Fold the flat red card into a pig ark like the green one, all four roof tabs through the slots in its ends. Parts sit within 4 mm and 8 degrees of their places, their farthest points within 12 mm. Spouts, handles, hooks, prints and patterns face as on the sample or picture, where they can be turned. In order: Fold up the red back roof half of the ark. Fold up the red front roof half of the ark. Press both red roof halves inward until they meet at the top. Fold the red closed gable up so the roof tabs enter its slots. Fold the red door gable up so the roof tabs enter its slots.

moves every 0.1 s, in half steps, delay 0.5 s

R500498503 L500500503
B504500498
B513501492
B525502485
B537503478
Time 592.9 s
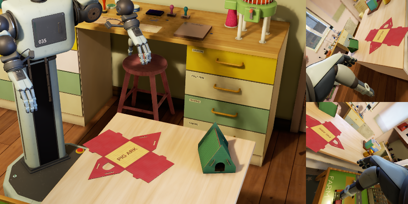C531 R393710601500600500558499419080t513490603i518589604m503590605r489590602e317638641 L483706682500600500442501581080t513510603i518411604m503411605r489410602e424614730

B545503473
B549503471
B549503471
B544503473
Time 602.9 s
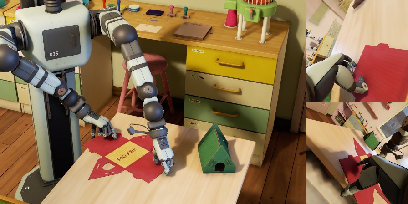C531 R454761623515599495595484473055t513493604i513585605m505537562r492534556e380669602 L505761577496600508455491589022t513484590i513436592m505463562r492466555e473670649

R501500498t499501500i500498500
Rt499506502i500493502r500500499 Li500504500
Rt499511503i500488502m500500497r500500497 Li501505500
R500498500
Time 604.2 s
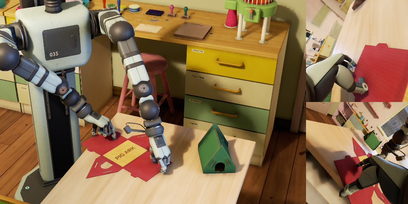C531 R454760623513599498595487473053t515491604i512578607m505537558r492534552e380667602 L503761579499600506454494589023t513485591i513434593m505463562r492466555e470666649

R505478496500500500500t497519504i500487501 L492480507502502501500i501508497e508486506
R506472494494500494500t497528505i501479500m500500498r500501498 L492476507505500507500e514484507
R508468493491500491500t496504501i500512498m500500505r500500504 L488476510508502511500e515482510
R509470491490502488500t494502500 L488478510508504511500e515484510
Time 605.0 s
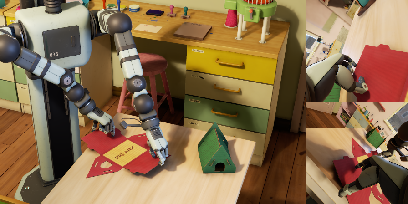C531 R455755622504600506596498472047t517492604i513566608m505537557r492535550e380661604 L502754579507600499454504589022t513484590i513436592m505463562r492466555e469659651

R499498502500500500500t493514503 L499498502500500500500
Rt494515504
Rt495515503
Rt496515503 Li501505499
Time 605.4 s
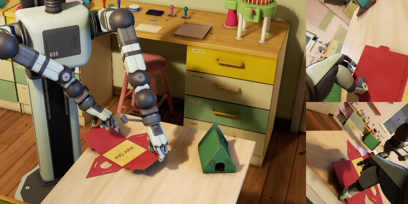C531 R456751621509600502596492471062t515486602i513584605m505537562r492534555e379659604 L501751580503600502455499589021t513484590i514437591m505463562r492466555e471656653

Rt496515503 Li501504499
Rt496515503 L495502504
R506494494497500496500t496515503 L493500505501502503500i501504499
R508490493496498495500t496515503 L491500509503502504500i501504500
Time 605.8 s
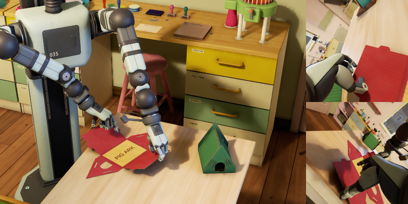C531 R456751622508600502595493471059t512489603i513585605m505536562r492534555e380659605 L502750580503600502455499589020t513484590i514439591m505463562r492466555e471656653

R509488491495498493500 L488500510504502505500
R510486489495498493500t496516503 L488498510506504506500
R514476487491500491500t495517503 L485488512509510509500
R517468484489502487500t495518503 L483478516510516512500
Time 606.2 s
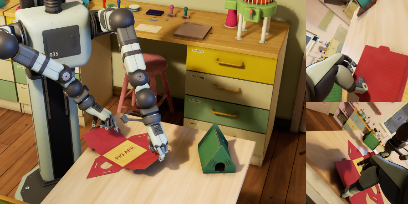C531 R455751622508600502596493471057t512491604i513585605m505536562r492534555e380659605 L502750580503600502455499589021t513484590i514438591m505463562r492466555e471656653

R519468481491506491500t494519503 L481476519509520509500i501509498
R519472476496510495500t495519503 L480478521506520506500
R519476476499512497500 L478480520504520502500i501508498
R520478479501512498500t498508501 L480480521502520501500i501506498
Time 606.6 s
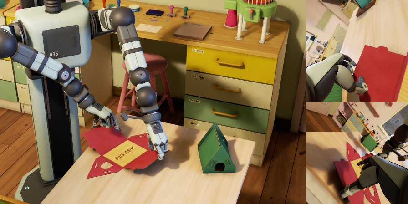C531 R457748621511599500596489472058t514490603i513585605m505536562r492534555e379658605 L501749581501600505457496590023t513484590i513434592m505463562r492466555e471655653

R517478482500510500500t500501500 L481476519500518500500
R516480483498510499500t501497500 L483478520500516500500i500501500
R514484487498508499500t502494499 L484484517500514500500i500499500
R509490491500506500500t502493499 L493490510500508500500i500498501
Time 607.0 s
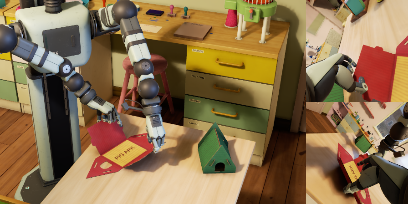C531 R460742616515599494593484468044t510503606i513585605m505536562r492534555e379654606 L498743584497600509469490595021t513485590i514439591m505463562r492466555e473650656

R497500501500504500500t502492499 L501498498500500500500i500498501
R485508510t502493499 L510508489500496500500i500498501
R476518519t501494499 L517518484500496500500i499498500
R474524524 L523524483i499498500
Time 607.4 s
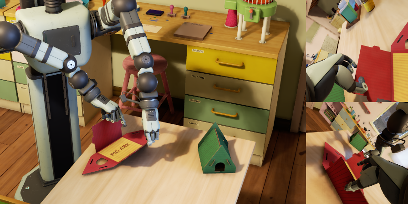C531 R464738612516599493590483461043t509505606i513585605m505536562r492534555e381652608 L494739588498599510482490598019t513484590i514442590m505463562r492466555e472644659

R475528525t501498499 L524528481
R477530522e499524488 L523530483i500499500
R479532518 L519530485i500499500
R480528517 L516526486
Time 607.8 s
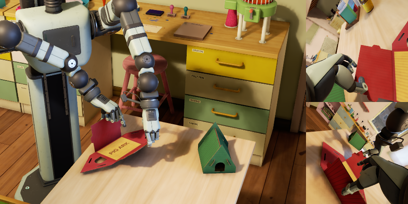C531 R463738613515599493589483458053t512495605i513585605m505536562r492534555e382651609 L495740587498599510482490598020t513484590i514439591m505463562r492466555e473645659

R479518518 L517516484
R479508518 L518508487
R487504511t499501501 L510502494
hold
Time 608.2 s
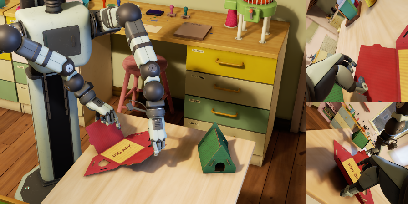C531 R458745617515599493589483459055t513493604i513585605m505536562r492534555e382654607 L500746583498599510481490598022t513484590i513437591m505463562r492466555e477653656

hold
hold
R499498502
hold
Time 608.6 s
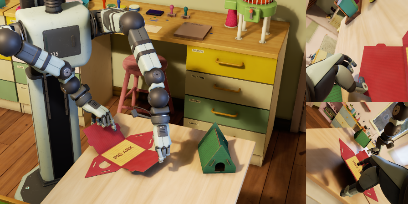C531 R454748620515599493589483459055t513493604i513585605m505536562r492534555e382657606 L504750579498599510481490598022t513485590i514436591m505463562r492466555e479659654

R498498504
R498498504
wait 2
R499498502
Rt500499500i501501500m500500505r500499501
Rt500498500i502503500m499502519r500498513
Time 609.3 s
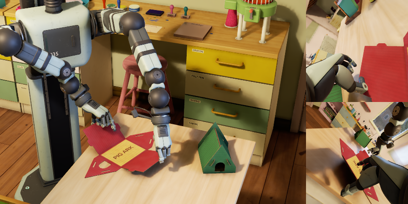C531 R454748621515599493589483459054t512494604i513585605m505536562r492534555e382657606 L504750579498599510481490598022t513485590i514436591m505463562r492466555e480660654

Rt500497499i504503499m498521536r499509534
Rt500497499i504503499m498549536r498542545
Rm499550522r498556532
Rm500528507r499546512
Rm500513500r500519499
Rr500508498
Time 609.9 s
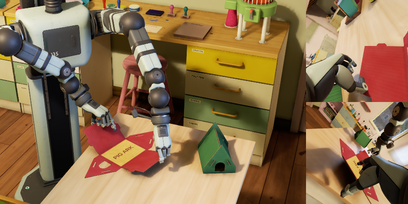C531 R454748621515599493589483459056t512493604i514586605m505536575r492532563e382657606 L504750579498599510481490598022t513485590i514436591m505463562r492466555e480660654

hold
hold
R497498501502502501500t500507501i500499500m500497500r500495500 L498502504498500499500t500504500i500497500
R497496501503504504500t500509501i500495500m500493500r500491500 L498504508497498501500t499507501i499493501
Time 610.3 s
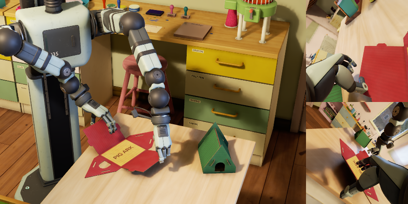C531 R454748621515599493589483459080t512490603i517585605m503585606r489585603e382657606 L504750579498599510481490598022t513485590i514436591m505463562r492466555e480660654

R496494498503506506500t500508501i500493500m500490500r500489500 L497504510496498500500t499510505i499490505
R496494498503506506500t500506500i500494499m500490500r500495500 L496504512495496497500t499511509i499490509
R496496498503506506500t500505500m500496500r500495500 L496506512495496497500t500511511i500489511
R496496500505508507500i500502499m500496500 L497506510496498500500t501511509i500492509
